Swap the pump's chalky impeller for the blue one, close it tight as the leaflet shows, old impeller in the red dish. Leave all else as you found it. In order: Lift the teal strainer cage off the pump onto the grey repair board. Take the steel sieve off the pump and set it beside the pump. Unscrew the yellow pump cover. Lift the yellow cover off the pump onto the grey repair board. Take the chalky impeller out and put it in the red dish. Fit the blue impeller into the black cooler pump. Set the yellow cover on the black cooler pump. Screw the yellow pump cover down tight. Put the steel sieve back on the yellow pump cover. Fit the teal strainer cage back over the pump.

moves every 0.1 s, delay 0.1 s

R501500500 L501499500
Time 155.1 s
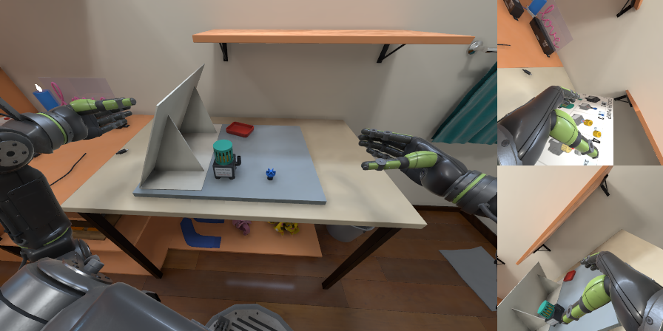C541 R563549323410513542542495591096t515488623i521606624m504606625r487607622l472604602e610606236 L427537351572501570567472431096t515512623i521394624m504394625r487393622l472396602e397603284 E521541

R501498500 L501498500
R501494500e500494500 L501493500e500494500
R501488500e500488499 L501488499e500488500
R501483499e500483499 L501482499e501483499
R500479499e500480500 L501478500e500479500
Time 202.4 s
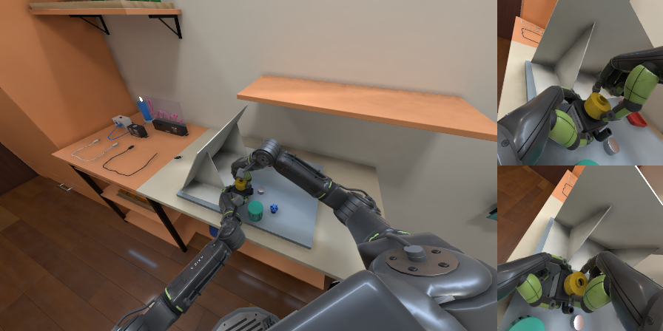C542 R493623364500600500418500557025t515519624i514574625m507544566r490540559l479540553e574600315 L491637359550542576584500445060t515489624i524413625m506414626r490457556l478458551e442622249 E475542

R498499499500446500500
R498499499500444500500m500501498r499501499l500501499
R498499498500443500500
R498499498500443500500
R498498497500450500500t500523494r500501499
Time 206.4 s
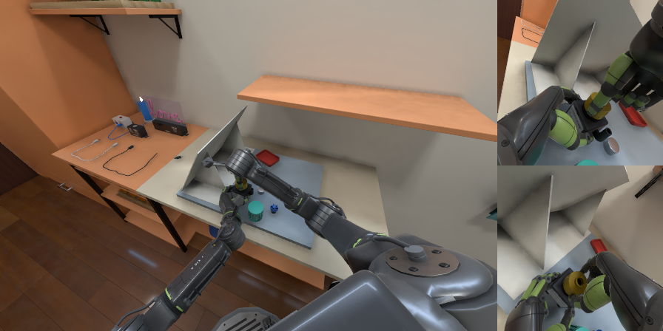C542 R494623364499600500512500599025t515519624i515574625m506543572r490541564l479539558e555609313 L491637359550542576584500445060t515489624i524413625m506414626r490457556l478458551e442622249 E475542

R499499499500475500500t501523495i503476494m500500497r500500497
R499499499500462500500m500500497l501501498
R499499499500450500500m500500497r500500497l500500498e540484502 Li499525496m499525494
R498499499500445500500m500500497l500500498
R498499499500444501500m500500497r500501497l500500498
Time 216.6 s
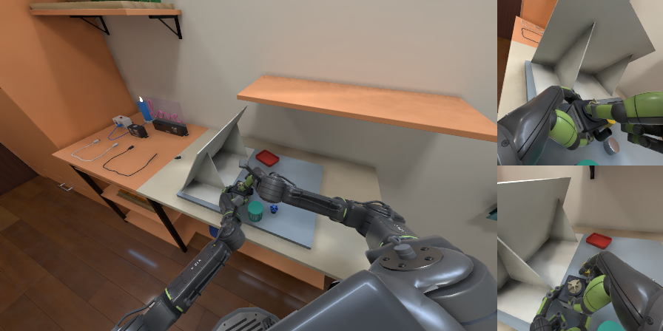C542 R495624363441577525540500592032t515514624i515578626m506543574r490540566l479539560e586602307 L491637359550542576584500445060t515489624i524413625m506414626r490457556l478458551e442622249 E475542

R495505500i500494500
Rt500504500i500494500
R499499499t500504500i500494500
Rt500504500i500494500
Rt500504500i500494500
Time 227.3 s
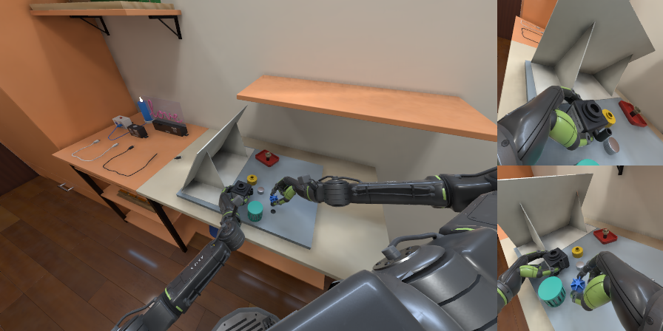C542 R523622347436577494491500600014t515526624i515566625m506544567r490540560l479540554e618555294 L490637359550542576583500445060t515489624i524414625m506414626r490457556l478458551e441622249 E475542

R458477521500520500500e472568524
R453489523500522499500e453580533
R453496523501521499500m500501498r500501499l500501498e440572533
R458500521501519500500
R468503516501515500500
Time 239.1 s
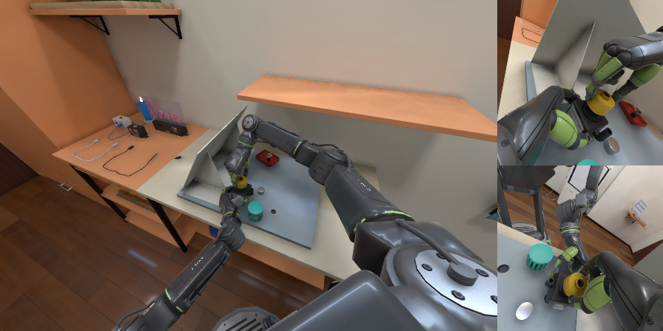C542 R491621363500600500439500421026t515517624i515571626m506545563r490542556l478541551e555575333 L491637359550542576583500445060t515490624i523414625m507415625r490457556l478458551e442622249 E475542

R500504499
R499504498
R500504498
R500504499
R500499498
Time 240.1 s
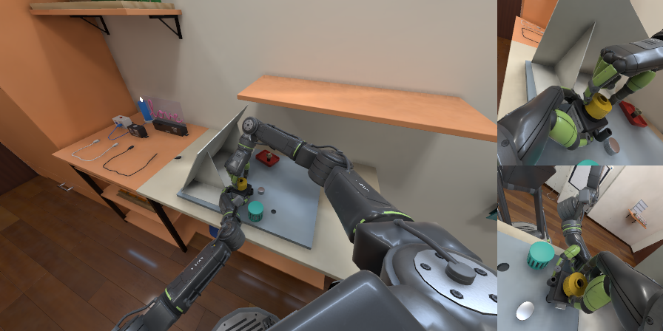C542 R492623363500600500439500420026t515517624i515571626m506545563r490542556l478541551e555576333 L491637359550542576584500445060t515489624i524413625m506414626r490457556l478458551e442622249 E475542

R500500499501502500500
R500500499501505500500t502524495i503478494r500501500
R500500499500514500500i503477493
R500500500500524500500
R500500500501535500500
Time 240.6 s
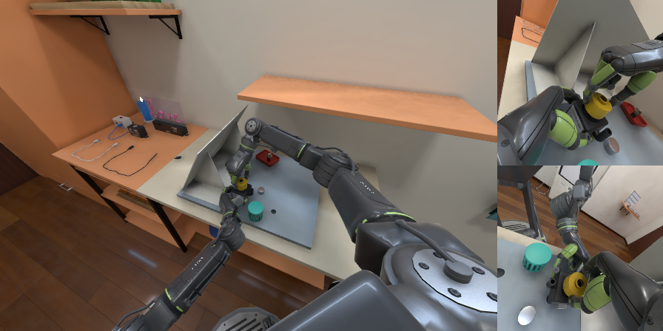C542 R492624364500600500428500431026t515517624i515571625m506545563r490543556l478541551e558577332 L491637359550542576583500445060t515489624i524414625m506414626r490457556l478458551e442622249 E475542

R500500500501545500500
R501500501500549501500e542502486
R501500500500549501500
R501501500500547500500
R501500500500544500500
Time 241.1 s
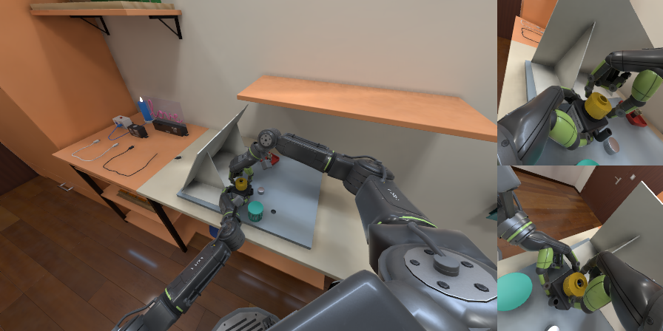C542 R492624364501600500400501506026t515517624i515571625m506545563r490543556l478542551e578579326 L491638359550542576583500445060t515489624i524413625m506414626r490457556l478458551e442622249 E475542

R501500499501543500500e511504493
R501500499501543500500
R502501499500544500500
R502501498500547500500
R502500498501549500500
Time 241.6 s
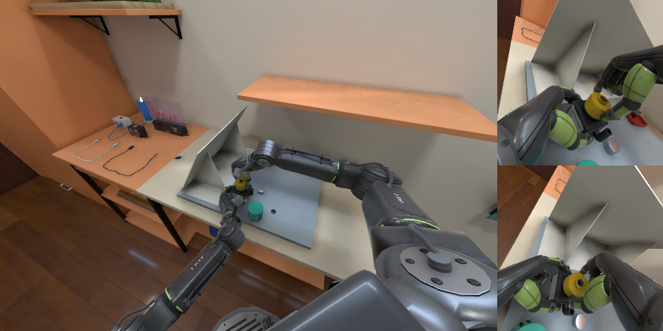C542 R493624365500600500436500577026t515517624i515571625m506545563r490543556l478541551e582581323 L491637359550542576583500445060t515489624i524414625m506414626r490457556l478458551e442622249 E475542

R502500498501550499500
R501500498500546499500
R501500497500537499500
R501500497500525499500
hold
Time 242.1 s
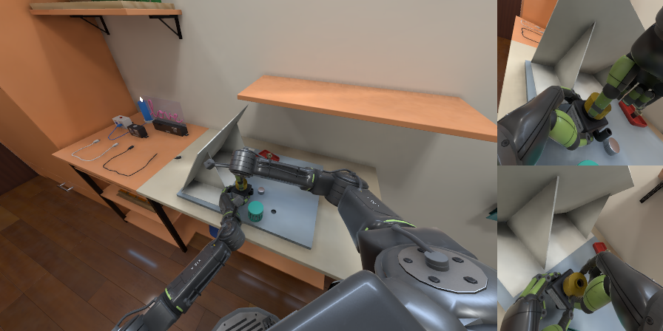C542 R494624364500600501511500599026t515517624i515571625m506545563r490543556l478542551e567589325 L491637359550542576583500445060t515489624i524413625m506414626r490457556l478458551e442622249 E475542

R500500498500503500500
hold
hold
R499499497500498499500t501514498i502487497
R499498496500497499500t500501500i500499500 Lt505454486m499525494
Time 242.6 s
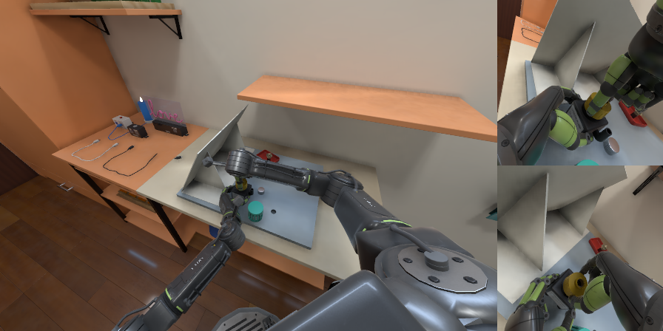C542 R494624364499600500517500599026t515517624i515571625m506545563r490543556l478541551e564590325 L491637359550542576583500445060t515489624i524413625m506414626r490457556l478458551e442622249 E475542

R499498497500496500500t500498500i500501500
R499498498500492500500t500495500i500502500
R499498498500483500500t500491500i501509500m500499502r500499502l500500501
R499499499500472500500t500495500i501509500m500499506r500497503e525489498
R499499500500459500500t500499500r500497504l501498505
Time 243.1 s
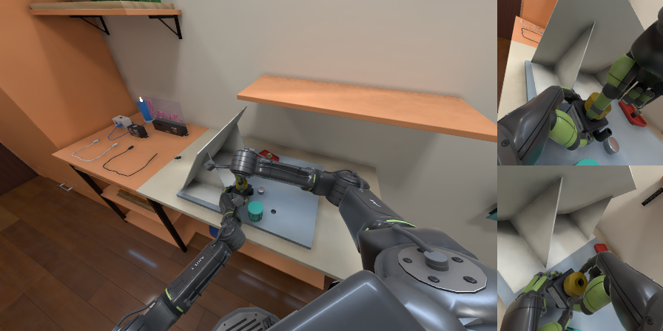C542 R493624364500600500497500600036t515511625i515579626m506544564r490542557l478541552e568589325 L491637359550542576583500445060t515489624i524414625m506415626r490457556l478458551e442622249 E475542

R499498501500449500500i500501500m500500506r500499506l501499503
R499498500500449501500m500500505
R499498500500452501500m500500504r500500502l501498503e521480498
R498498500500455501500m500500503r500500502l501498503
R498497501500457501500r500500502
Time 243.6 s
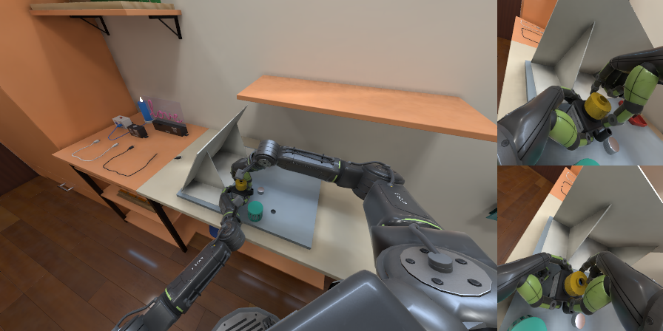C542 R493624364501600500421501561037t515511624i515583626m506543573r490540563l479539557e583581323 L491638359550542576583500445060t515490624i524414625m506415626r490457556l478458551e442622249 E475542

R498498500500458501500r500500502l500500501
R498498499500457501500l500501501
R498498499500455500500
R498498499500453500500
R498498498500448500500l500500501
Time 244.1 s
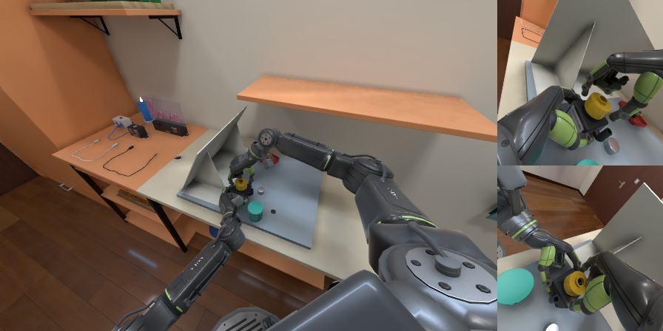C542 R492624364501600500401501484037t515511624i515582626m506543574r490540566l479539559e577578326 L491638359550542576584500445060t515490624i524414625m506415626r490457556l478458551e442622249 E475542

R498499497500448501500
R498498497500457501500e458491512
R499498498500470500500
R500498499501485499500
hold
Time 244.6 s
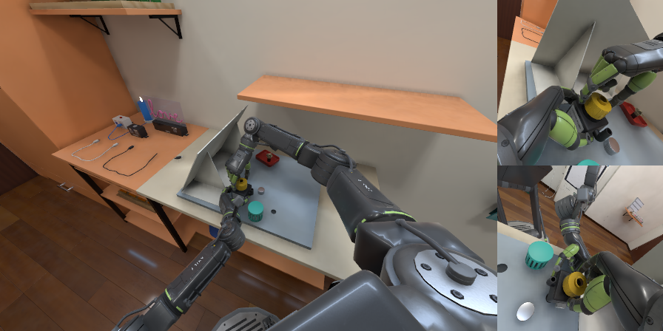C542 R492623364499600500439499421037t515511624i515582626m506543574r490540566l478539560e557576333 L491637359550542576583500445060t515490624i524414625m506415626r490457556l478458551e442622249 E475542

hold
hold
R500499499500501500500t500509500i500491500
Rt500511500i500489500
R500499498500502500500t500511500i500488500
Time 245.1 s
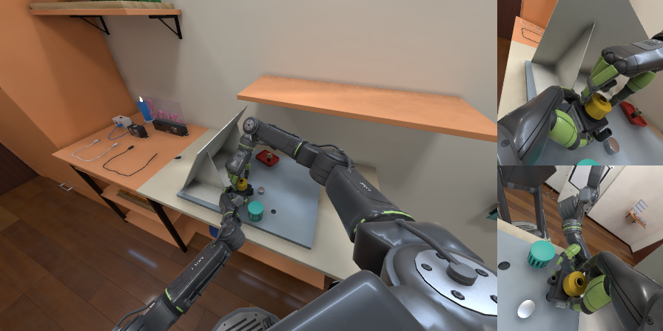C542 R492624364500600500439500421030t515515625i515578626m506543574r490540566l478539560e555576333 L491637359550542576583500445060t515490624i524414625m506415626r490457556l478458551e442622249 E475542

R500499498500503500500t500499500i500498500
R500499499500503500500t501507499i501490498m500500499r500500499l500500499
R500499499500506500500t502517496i502482495m500500497r500500497l501500497
R500499499500516500500t503523494i503477493e517500498
R501499499500528500500m500500497r500500497l501501497
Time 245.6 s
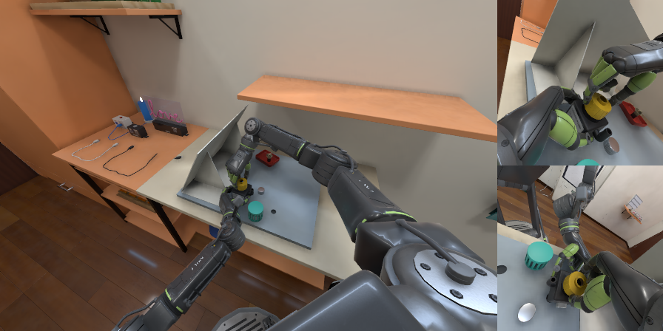C542 R492624364500600500432500427025t514518624i515573625m507543572r490540564l479539558e558576332 L491637359550542576583500445060t515490624i524414625m506415626r490457556l478458551e442622249 E475542

R502499499501541500500t503524495i503476494m500500497r500500497l501501497
R502499499501550500500m500500497
R502499499500551500500m500500497r500500497l500500498
R501499498500547500500
R500499498500544500500m500500497r500501497l500500498
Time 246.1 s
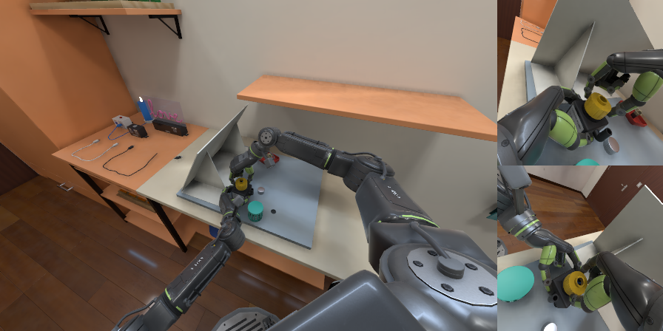C542 R493624364501600500400501498024t514520624i516574626m507544568r490540560l479540554e577577327 L491637359550542576583500445060t515490624i524414625m506415626r490457556l478458551e442622249 E475542

R500499498500543501500
R500499497500543501500t504523494m500500497l500501498
R499499497500543500500
R499499497500544499500m500501498r500501499l500501499
R499499497500547500500
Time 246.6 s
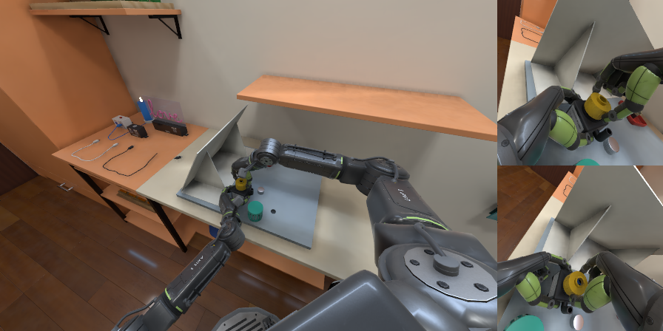C542 R493624364500600500429500570024t514519624i516573626m507544564r490541557l478541552e584577324 L491637359550542576583500445060t515490624i524414625m506415626r490457556l478458551e442622249 E475542

R499499497501552500500
R499499497501552499500r499501499
R498499498501544499500
R498499498500532499500
R499499498500517500500
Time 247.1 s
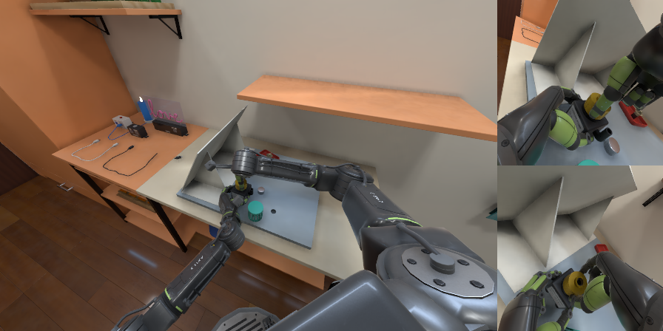C542 R494624364500600501507500600025t515519624i516573626m507545563r490542556l478541551e569585327 L491637359550542576584500445060t516490624i524414625m506415626r490457556l478458551e442622249 E475542

R500499498500506500500
hold
hold
R498499499500499499500t503516497i501484496r500501500
R498499499500498500500t501504500i500496500r500501500
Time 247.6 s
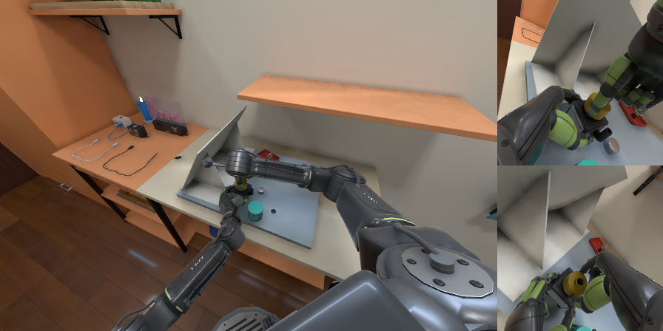C542 R494624364500600500516500599025t515519624i516573626m507545563r490542556l478541551e565587327 L491637359550542576583500445060t516490624i524414625m506415626r490457556l478458551e442622249 E475542

R499499499500496500500t500499500i500502500r500499500
R499499499500492500500t500497500i501503500r500499500
R499499499500483500500t500494500i501506500m500500501r500499501l500500501
R500499499500472500500t500492500i500508500m500499505r500498503l500500503e525489497
R500499499500459500500t501495500m500500506r500499506l500499503
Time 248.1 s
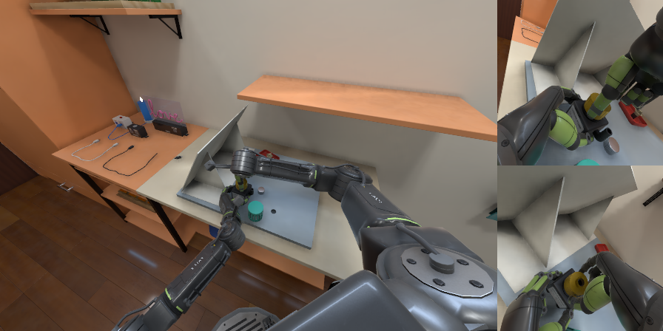C542 R493624364500600500496500600033t515514624i516579626m507544564r490541557l478541552e569586327 L491637359550542576583500445060t516490624i524414625m506415626r490457556l478458551e442622249 E475542

R500498500500450500500t500499500i499502500m500500506r500499504l501498505
R499498500500450501500t500501500m500500506
R499498500500454501500r500500502l500500503e520481497
R499498500500457501500m500500503l500500502
R499498500500459501500r500500502
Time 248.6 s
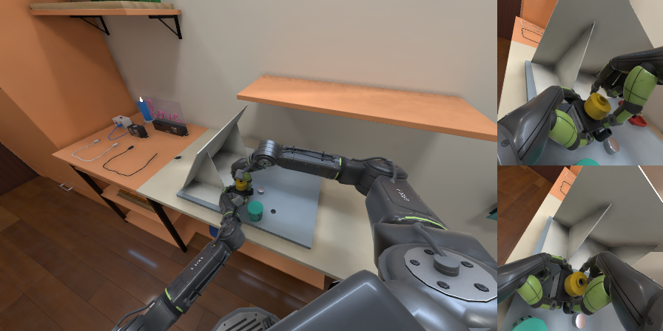C542 R493624364501600500421501562037t515511624i515582626m507544573r490540563l478539557e583577324 L491637359550542576583500445060t515490624i524414625m506415626r490457556l478458551e442622249 E475542

R499499500500459501500r500500502l501500501
R498498500500458500500r500500502l501500501
R498498499500456500500r500500502
R498499498500454500500
R499498498500450500500
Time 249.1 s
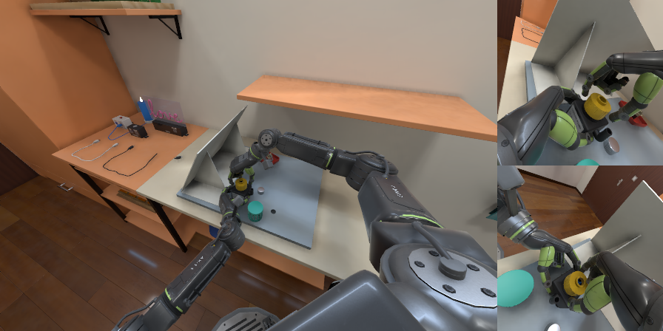C542 R493624364501600500401501487037t515511624i515582626m507544574r490540566l479539559e578576327 L491637359550542576583500445060t515490624i524414625m506415626r490457556l478458551e442622249 E475542

R498498497500448500500
R498498497500455501500
R499498498500466500500
R500498499500482500500
hold
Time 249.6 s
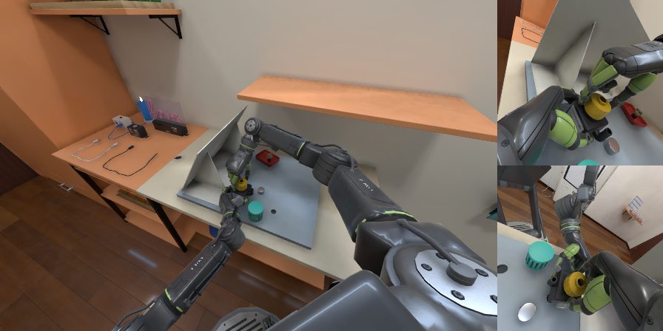C542 R492624364499600500438499421037t515511624i515582626m507544574r490540566l479539559e558575333 L491637359550542576583500445060t515490624i524414625m506415626r490457556l478458551e442622249 E475542

hold
R500499498501500499500
hold
hold
Rt500507500i500494500
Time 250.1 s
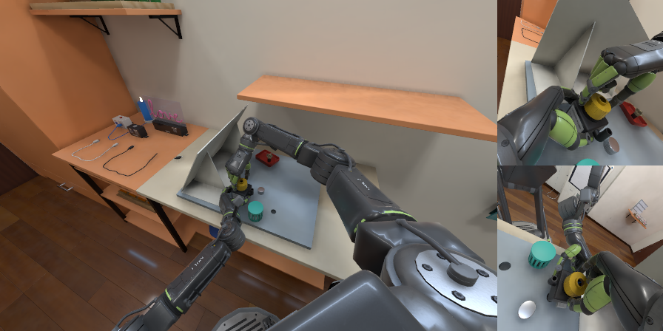C542 R492624364500600500439500420037t515511624i515582626m507544574r490540566l479539559e556575333 L491637359550542576583500445060t515490624i524414625m506415626r490457556l478458551e442622249 E475542

R500499499500501500500t500512500i500489500
R500499498500502500500t500511500i500488500
R500499498500502500500t500501500i500497499
R499499498500503500500t501508498i501490497m500500499r500501498l500500499e504496500
R499499499500506500500t502518496i502482495m500500497r500500497l500500497e507497499
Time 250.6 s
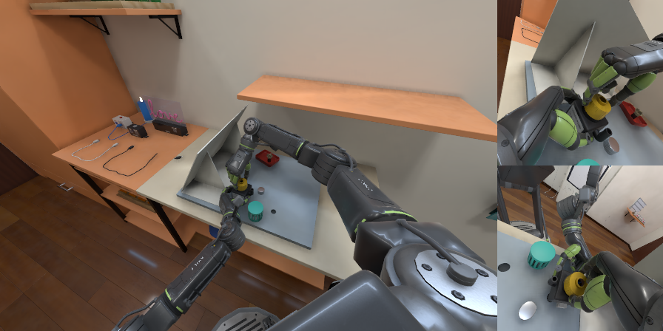C542 R492624363500600500437500422027t514517625i514575626m507544574r490540566l479539559e557575333 L491637359550542576583500445060t515490624i524414625m506415626r490457556l478458551e442622249 E475542

R500499499500516500500t503523495i503479495r500500497
R500499499500528500500m500500497r500500497l501500497
R501499500501541500500t503524495i503477495m500500497r500500497
R501499499501550500500m500500497r500500497l501501498
R501499499500550500500i503477494m500500497r500500497l500500498
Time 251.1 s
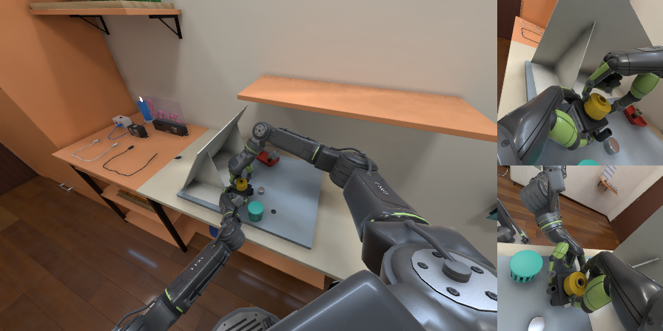C542 R493624364501600501408501462025t514519624i515574625m507544569r490540561l479539555e569576330 L491637359550542576583500445060t515490624i524414625m506415626r490457556l478458551e442622249 E475542

R500499499500545501500
R500499499501542501500m500500497r500501497l500500498
R500499498500541500500
R500499498500541500500t503523494m500500497l500501498
R500499498500542500500
